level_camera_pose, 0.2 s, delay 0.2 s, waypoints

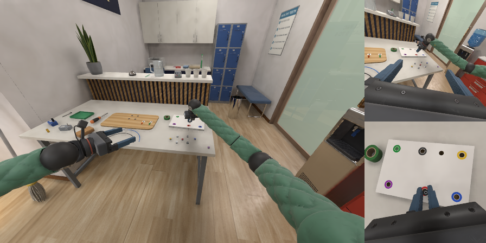R 65 527 863, -10 87 48, 98 0 19, 14. L -249 332 424, 65 16 74, 75 -7 -65, 110. Camera 1395, 0 53 85, 100 0 0
R516632466490587548598500519014 L438583356565516574575493435110

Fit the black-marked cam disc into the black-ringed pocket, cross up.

R514632491489586549598500522000
